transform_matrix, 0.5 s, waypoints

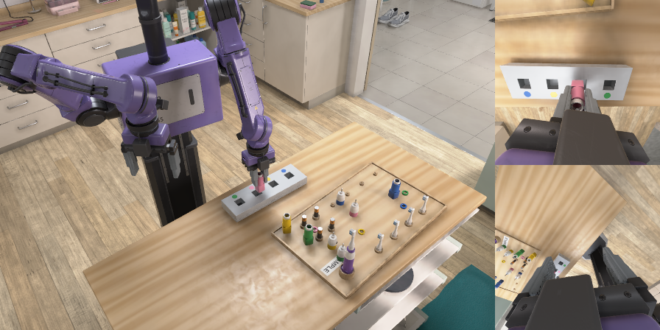R 475 -159 366, 0 0 -100, -57 -82 0, 94. L 371 172 94, 0 0 -100, -4 -100 0, 25. Base. Camera 1244 -270 1004, -69 32 -65, 46 89 -5
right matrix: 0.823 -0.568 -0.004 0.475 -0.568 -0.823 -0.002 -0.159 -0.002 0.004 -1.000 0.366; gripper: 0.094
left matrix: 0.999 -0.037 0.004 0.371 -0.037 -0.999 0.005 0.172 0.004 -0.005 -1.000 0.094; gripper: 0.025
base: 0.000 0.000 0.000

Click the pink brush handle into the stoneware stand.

right matrix: 0.823 -0.567 -0.004 0.475 -0.567 -0.823 -0.002 -0.159 -0.002 0.004 -1.000 0.366
left matrix: 1.000 -0.020 0.007 0.367 -0.020 -1.000 -0.002 0.163 0.007 0.002 -1.000 0.085; gripper: 0.015
